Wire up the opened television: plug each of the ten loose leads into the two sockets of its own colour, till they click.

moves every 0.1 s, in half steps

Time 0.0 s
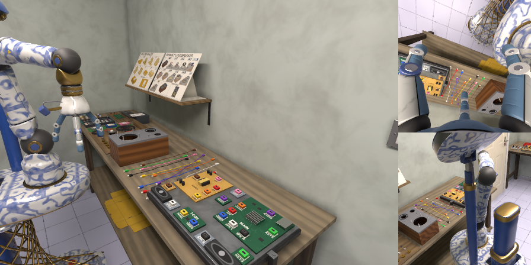C519 R403569427499600500453499588142t500418647i571541647m429541647e325506451

hold
R500494500
R500482500e500482500
R500466500e500464500
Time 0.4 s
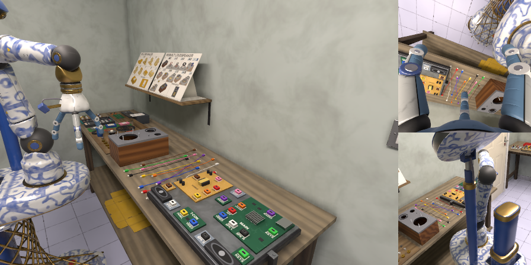C519 R403566427499600500453500588142t500418647i571541647m429541647e325504451

R500454500e500456500
R500448500e500458500
R500452500e500458500
R500458500e500458500
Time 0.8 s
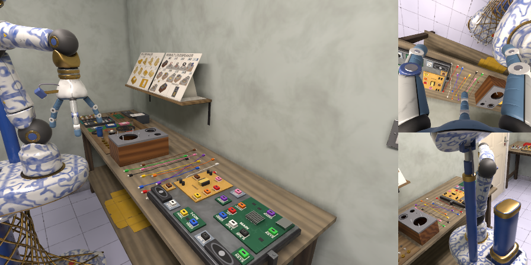C519 R403557427499600500453500588142t500418647i571541647m429541647e325495451

R500464500e500458500
R500476500e500462500
R500490500
hold
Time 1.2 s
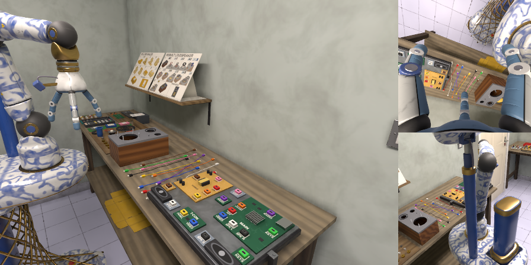C519 R403552427499600500453499588142t500418647i571541647m429541647e325487451

hold
hold
hold
B500499500
B501495501
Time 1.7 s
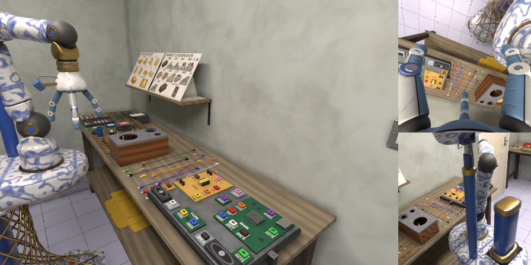C519 R403551427499600500453499588142t500418647i571541647m429541647e325488450

B502489502
B504481504
B505474506
B507467507
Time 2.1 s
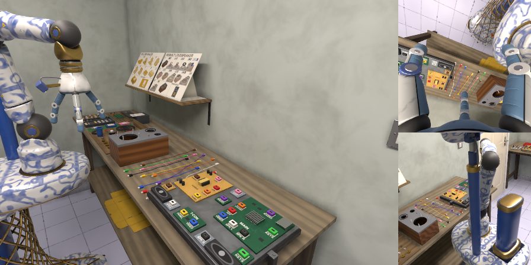C519 R410551421499600500451500587142t500418647i571541647m429541647e330488444

B508461507
B509456509
B510452510
B511447511
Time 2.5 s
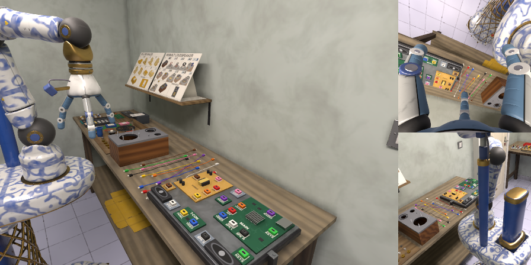C519 R424551407499600500449500586142t500418647i571541647m429541647e343488430

B512444511
B512442512
B512440512
B512439512
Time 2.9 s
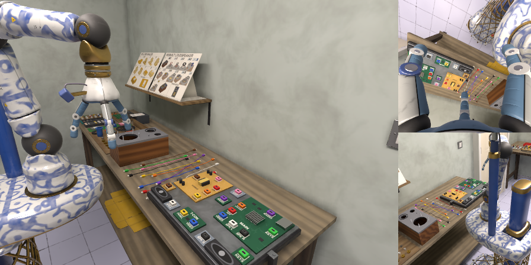C519 R443551391499600500446500584142t500418647i571541647m429541647e361488410

B513440512
B513441512
B512443512
R500500500 B511446511
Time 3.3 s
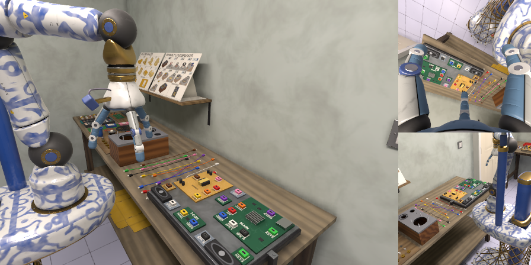C519 R462552375499600500443499582142t500418647i571541647m429541647e380488391

B510449510
B509453510
B508459509
B507465507
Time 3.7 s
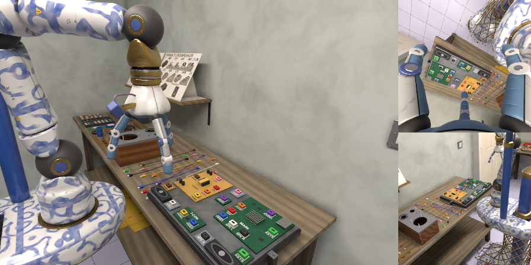C519 R478552363499600500441499580142t500418647i571541647m429541647e396488377

B506471506
B505477505
B503485503
B501492501
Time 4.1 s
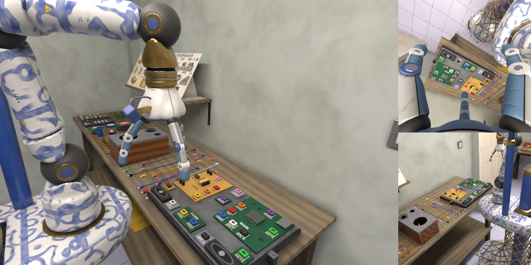C519 R485552358499600500440499580142t500418647i571541647m429541647e404488370

hold
hold
hold
hold
hold
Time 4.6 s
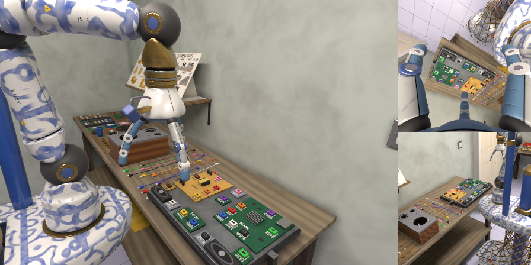C519 R484552358499600500440499580142t500418647i571541647m429541647e404488369

Rt500503500i494497501m506497501
Rt500518505i479488506m521488506
Rt500519505i476486506m524486506
Rt500518504i476486504m524486504
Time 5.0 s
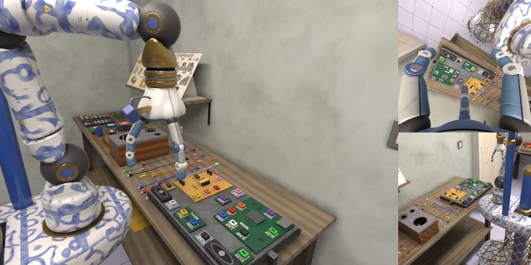C519 R484552358499600500440499580106t500435651i551530652m449530652e404488369

Rt500511501i483490501m517490501
Rt500508500i488493499m512493499
Rt500508499i491495498m509495498
Rt500510498i493496497m507496497
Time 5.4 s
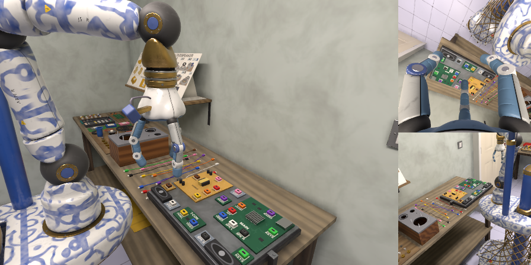C519 R484552358499600500440499580074t500447651i536521651m464521651e404488369

Rt500512497i494496497m506496497
Rt500512495i494496496m506496496
Rt500508497i495497497m505497497
hold
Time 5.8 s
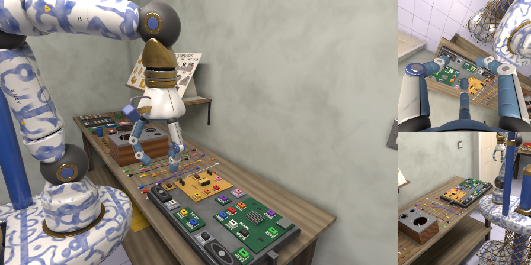C519 R484552358499600500440499580054t500460647i528516647m472516647e404488369

R501500503i499500500m501500500
R500506517
R500512536
R498516552500504500500
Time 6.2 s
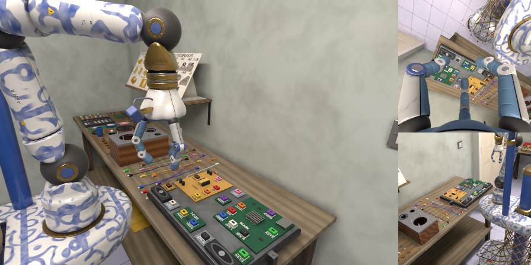C519 R484553363499600500440500580053t500461647i528516647m472516647e403488369

R497522567500506500500
R497528580500512500500
R494530592500518500500
R490534603501524498500
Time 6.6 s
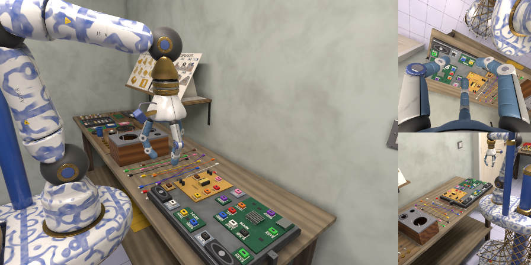C519 R483560382500600499449501586053t500461647i528516647m472516647e403488370

R488536610501532498500
R482538613501538498500
R481538612501540498500
R477538611501540498500
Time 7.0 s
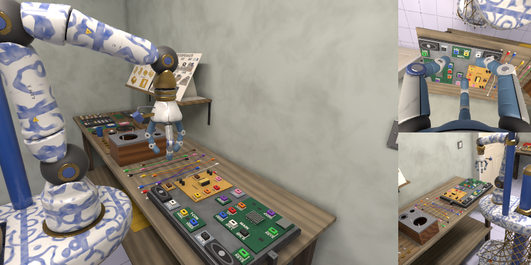C519 R479568406501600497475503597053t500461647i528516647m472516647e406487374

R472540611501540498500
R469540610501540496500
R467538609501540496500
R463538608501540496500
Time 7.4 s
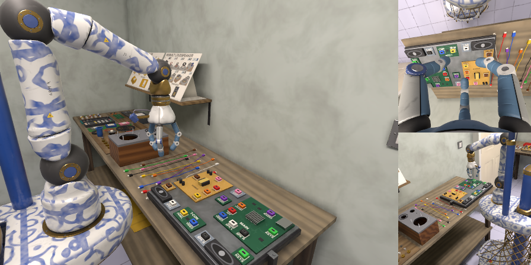C519 R471577430503600495506505600053t500461647i528516647m472516647e412486381

R460540609501542498500
R457540608503542499500
R453538606503540497500
R452538604501540496500
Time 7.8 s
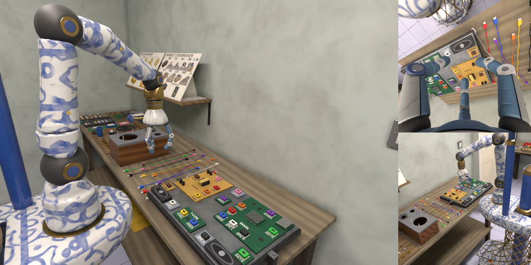C519 R461586453504600493536505593053t500461647i528516647m472516647e421486392

R454538604501540496500
R454538604503540497500
R452538604504540495500
R452538604502540494500
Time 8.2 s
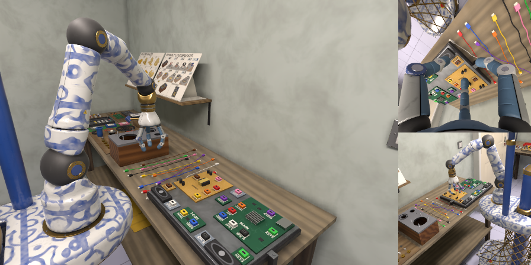C519 R450594475505600492563503578053t500461647i528516647m472516647e429491409

R451540606501540496500
R452544602503536497500
R456550597503530497500
R464570581503522497500
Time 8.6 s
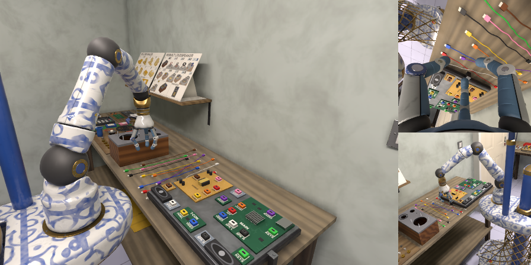C519 R440605496506599490580501559053t500461647i528516647m472516647e431501429

R474588561503516499500
R488592534503508499500
R497590514
R501578504503500499500
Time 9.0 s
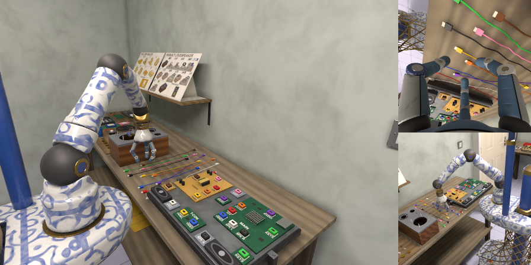C519 R437623502506599490584501555053t500461647i528516647m472516647e431512443

R502564501
R502550501
R500536500
R500518500
